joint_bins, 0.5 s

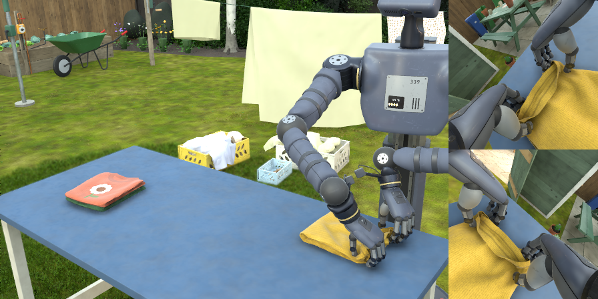R joints 68 16 -84 57 102 -66 -54, 561 -32 19, -16 -12 -98, 0 99 -13, 28, tips 15 21 125, 21 63 126, 4 65 125, -12 63 122, -28 66 109. L joints 66 14 -100 106 41 -102 145, 431 11 18, -1 -18 -98, -68 -72 14, 28, tips 15 -23 125, 21 -65 126, 4 -68 125, -12 -65 122, -28 -64 109. Torso joints 707. Base. Camera 1767 136 785, -84 -40 -35, -42 91 -4

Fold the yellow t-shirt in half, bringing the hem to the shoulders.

129 127 127 125 128 124 128 25 128 133 128 128 121 128 128 122 128 128 121 128 128 122 128 126 130 130 130 127 132 129 4 127 122 128 128 135 128 128 134 128 128 134 128 128 134 128 128 128 128 128
